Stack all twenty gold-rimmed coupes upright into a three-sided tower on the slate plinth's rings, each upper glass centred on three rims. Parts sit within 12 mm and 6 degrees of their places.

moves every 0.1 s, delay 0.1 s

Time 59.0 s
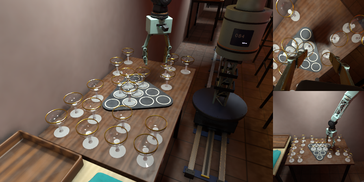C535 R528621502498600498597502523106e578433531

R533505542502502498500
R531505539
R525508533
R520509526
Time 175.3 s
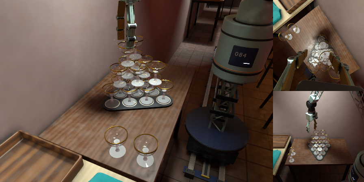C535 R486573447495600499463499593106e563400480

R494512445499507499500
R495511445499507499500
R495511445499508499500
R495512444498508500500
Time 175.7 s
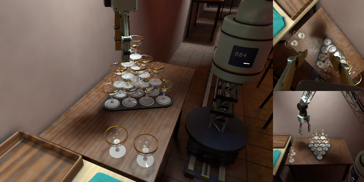C535 R484578425497600501473498596106e560408466

R495513444498507500500
R495514446498506500500
R495517446498507500500
R496522448498507499500
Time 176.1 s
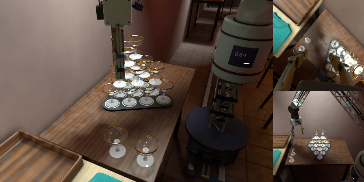C535 R482583402498600501483498599106e557418452

R495525450498507500500
R495531454498506500500
R496537458498505500500
R496544467498504500500
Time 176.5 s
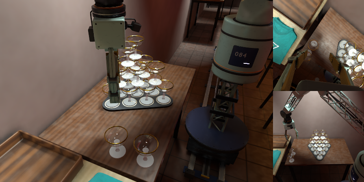C535 R481594382500600502493498600106e553432438

R497550476498503501500
R499552487
R499551495
R499545500
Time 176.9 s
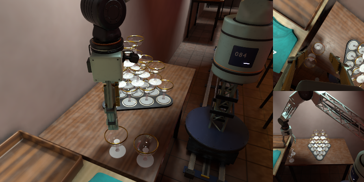C535 R480614373501600502497498600106e548449428

R499536501
R500523501
R500515501
R500506501
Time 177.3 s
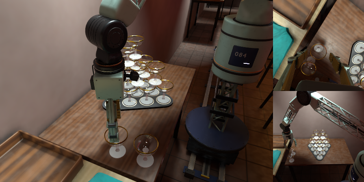C535 R480627373500600501496499600106e544458425

R500502501
hold
hold
R500508500
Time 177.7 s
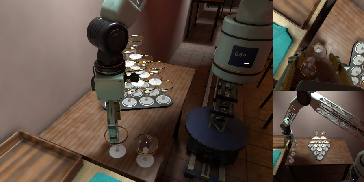C535 R480628373500600500496500600106e544459425

R500516500
R500523500
R500524500
R500518500
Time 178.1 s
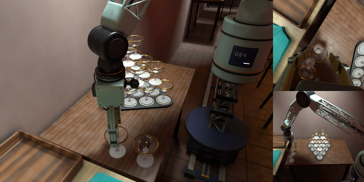C535 R480635373500600500496500600106e542463424

R500512500
hold
R500501500
hold
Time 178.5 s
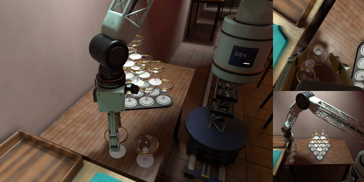C535 R480639373500600500496500600106e541467423

R500500500500500500460
R500500500500500500460
R500500500500500500460
R500500500500500500460
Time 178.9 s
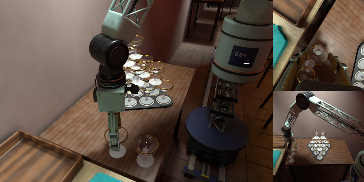C535 R480639373500600500496500600097e541467423

R500500500500500500490
R500500500500500500490
R500499500500500500490
R500495500
R500488500
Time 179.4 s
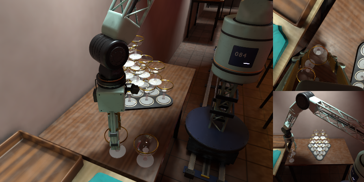C535 R480639373500600500496500600087e541467423

R500475500
R500465501
R502455506500501499500
R505451514500502499500
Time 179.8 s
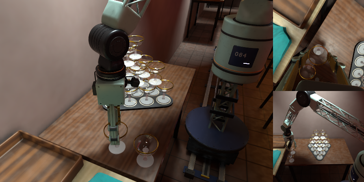C535 R480632373499600500496500600087e543460425

R510453525500503499500
R514459534501504499500
R517466541501504498500
R519470545502505498500
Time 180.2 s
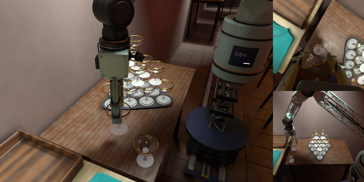C535 R483613380498600499500501600087e549441433

R519473547502505498500
R520475547502505498500
R520475547502505498500
R520475548502505498500
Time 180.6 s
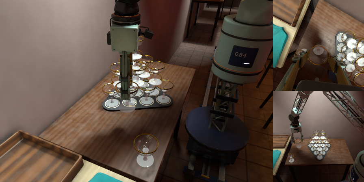C535 R491600401498600498507502600087e554425446

R519474547502505498500
R519475548502505498500
R519475547502505498500
R519475547502505498500
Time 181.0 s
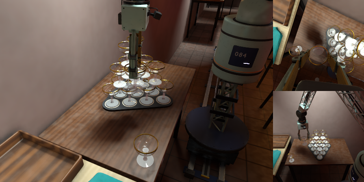C535 R499590421498600498514502599087e561411459

R520474547502505498500
R520475548502506498500
R520476548502506498500
R519477547502505498500
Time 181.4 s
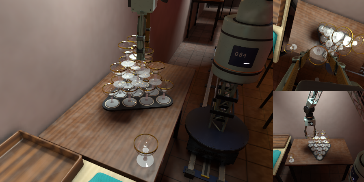C535 R507579440498600498522502598087e569398473

R519482546502505499500
R518490543502505499500
R514502534
R509512523502502498500
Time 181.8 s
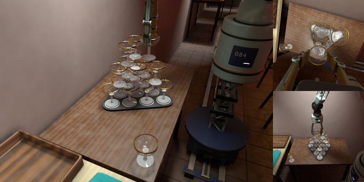C535 R514572457498600498528502596087e577389485

R504515511
R501512505
hold
R500502500
